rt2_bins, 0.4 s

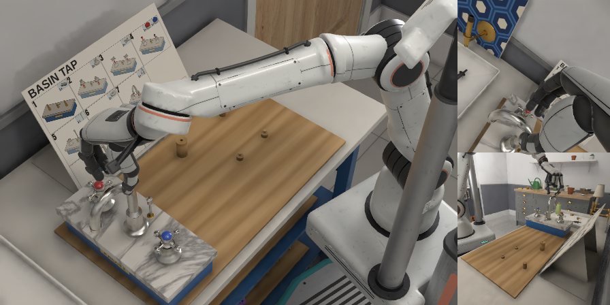R 317 581 286, 0 0 -100, 96 27 0, 43, tips 21 34 177, 33 98 178, 9 98 178, -14 57 92, -30 55 83. Camera -523 920 1352, 54 -39 -75, -58 -82 1

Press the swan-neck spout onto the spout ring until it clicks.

0 109 93 158 128 128 174 175 128 128 128 128 128 128 128 128 128 128 128 129 128 128 128
